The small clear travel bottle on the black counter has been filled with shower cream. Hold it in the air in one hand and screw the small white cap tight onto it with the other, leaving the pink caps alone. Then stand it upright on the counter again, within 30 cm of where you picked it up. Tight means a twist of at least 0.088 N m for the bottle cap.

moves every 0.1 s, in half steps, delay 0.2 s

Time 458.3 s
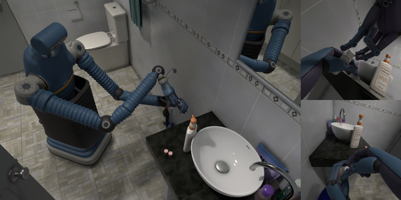C546 R540760499556582487497486401034t515517644i524566643m506566642r491531570e421768460 L545770485515484403417552478000t515465644i523450641m506455641r490453637e419829591

R498498495464448509500e483468414
R497496497452428513500
R497498497447416515500e465470392
R496496499445414515500
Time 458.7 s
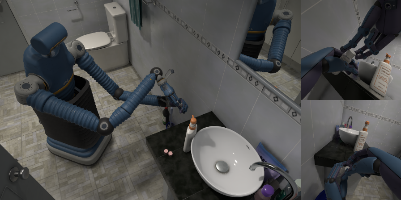C546 R540760499556582486518472406034t515517644i524566643m506566642r491531570e420762449 L545770485515484403417552478000t515465644i523450641m506455641r490453637e419829591

R494494498445414515500
R494496498445414515500
R497496497445414515500
R497496497445414515500
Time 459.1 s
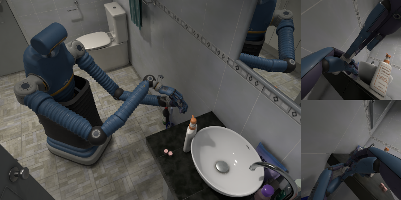C546 R540760499555582486568446451034t515517644i524566643m506566642r491531570e413755427 L545770485515484403417552478000t515465644i523450641m506455641r490453637e419829591

R497494497445414515500e470406434
R497494497447416515500
R497492497454426514500
R498494499461436511500e494382487
